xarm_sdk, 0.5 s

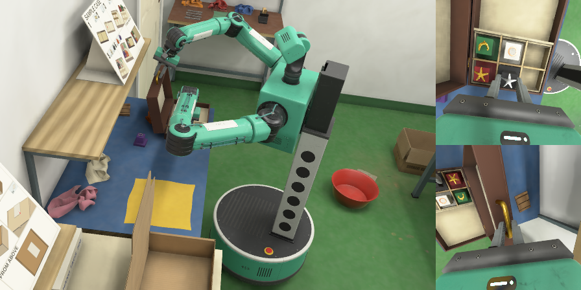R 653 97 1031, 33 11 -94, 89 29 35, 16. L 455 175 848, 7 -20 -98, -95 -31 -1, 33. Base. Camera -142 1690 2007, 22 -76 -61, -92 -36 13
right.set_servo_cartesian([652.9, 96.8, 1030.8, 159.4, 0.1, 108.2])
right.set_gripper_position(122)
left.set_servo_cartesian([454.6, 174.9, 847.9, -179.7, -12.3, -72.3])
left.set_gripper_position(254)
base.move(0.0, 0.0, 0.0)

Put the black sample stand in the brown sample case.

right.set_servo_cartesian([652.8, 96.8, 1030.8, 159.4, 0.1, 108.2])
left.set_servo_cartesian([455.3, 175.3, 838.9, -179.6, -12.3, -72.3])
left.set_gripper_position(180)
base.move(-0.1, 0.0, 0.0)
